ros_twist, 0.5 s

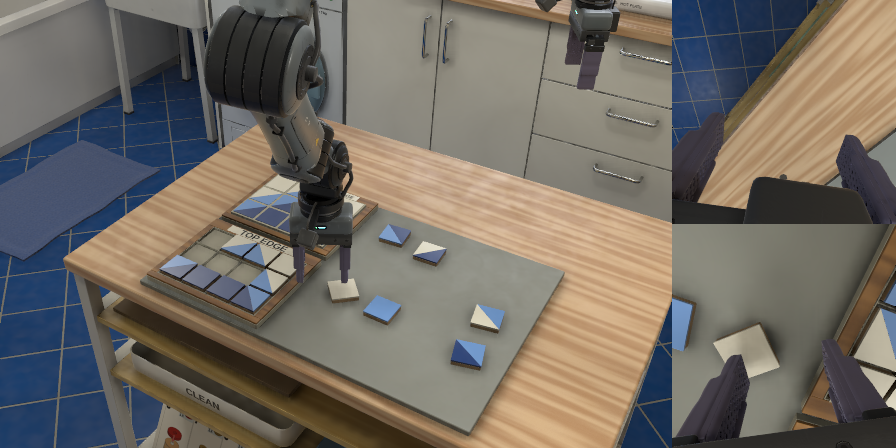R 0 -248 56, 1 0 -100, -100 -1 -1, 60. L 451 105 253, 0 0 -100, 0 -100 0, 94. Base. Camera 58 -1202 849, -3 81 -59, 100 4 0

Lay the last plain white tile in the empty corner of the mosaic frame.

right_twist: {linear: {x: 0.056, y: -0.003, z: -0.003}, angular: {x: -0.01, y: -0.01, z: 0.34}}
right_gripper: {position: 0.060}
left_twist: {linear: {x: 0.000, y: 0.000, z: 0.000}, angular: {x: 0.00, y: 0.00, z: 0.00}}
left_gripper: {position: 0.094}
cmd_vel: {linear: {x: 0.000, y: 0.000}, angular: {z: 0.000}}
